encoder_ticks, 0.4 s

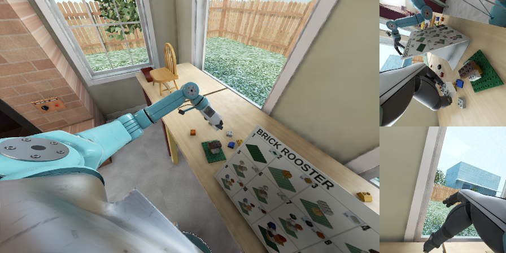R joints 31 13 13 128 -6 -78 41, 571 -393 313, 70 1 -71, 51 -70 50, 96, tips 15 -12 123, 21 106 124, 4 106 125. L joints 51 36 -32 86 83 -72 -93, 587 195 141, 51 -13 -85, 25 97 0, 14, tips 14 -27 124, 15 -67 125, 6 -45 63. Torso joints 251. Base. Head 36 46. Camera 156 48 584, 56 41 -72, 59 -81 0
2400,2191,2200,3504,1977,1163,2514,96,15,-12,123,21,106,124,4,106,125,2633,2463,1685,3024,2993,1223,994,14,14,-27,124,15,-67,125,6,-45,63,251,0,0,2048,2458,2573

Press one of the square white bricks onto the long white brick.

2400,2191,2200,3505,1978,1163,2514,96,15,-12,123,21,106,124,4,106,125,2592,2477,1685,3100,2935,1273,1097,0,15,-45,119,17,-51,120,6,-45,63,251,0,0,2048,2458,2573
